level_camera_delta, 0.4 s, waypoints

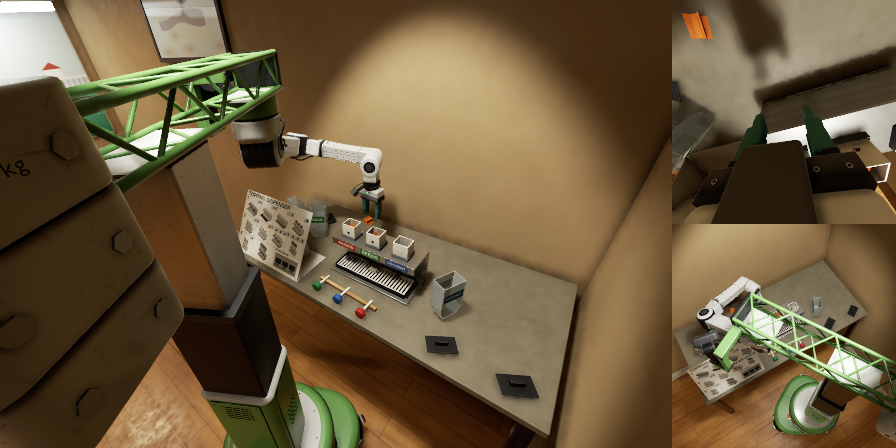R 102 686 1095, 0 100 0, 70 0 -71, 53. Base. Camera 890, -4 55 83, 100 8 0

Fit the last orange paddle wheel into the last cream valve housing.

R501579649500510500500
